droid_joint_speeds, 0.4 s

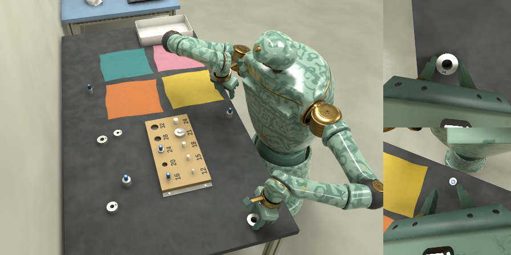R joints 130 36 -76 134 -83 120 -131, 301 -135 140, -32 -9 -94, -24 97 -1, 45. L joints 100 72 -73 115 118 -101 44, 545 335 19, 21 -12 -97, -49 -87 0, 47. Torso joints 122. Base. Camera 1055 689 1078, -40 -57 -72, -82 57 0

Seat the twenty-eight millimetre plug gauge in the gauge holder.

[-0.28, -0.12, -0.16, 0.18, -0.16, -0.29, 0.28, 0.59, 0.00, 0.00, 0.00, 0.00, 0.00, 0.00, 0.00, 0.67, 0.000, 0.000, 0.000, 0.000]
